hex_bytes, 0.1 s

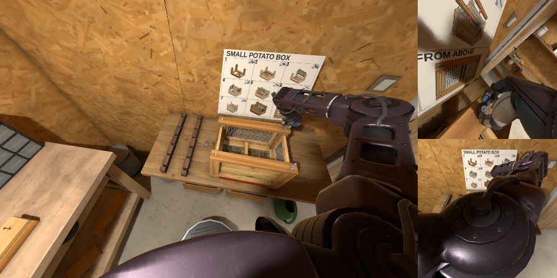R 380 516 453, 0 100 0, 100 0 7, 20, tips 5 22 104, 20 54 105, 7 56 106, -8 34 54, -18 33 49. Base. Head -11 54. Camera 752, 0 81 58, 100 0 0

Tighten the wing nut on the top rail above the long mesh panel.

7EE7FC7F17FE8046F0C94800800800800800800800800800800800800800800800800800800800800
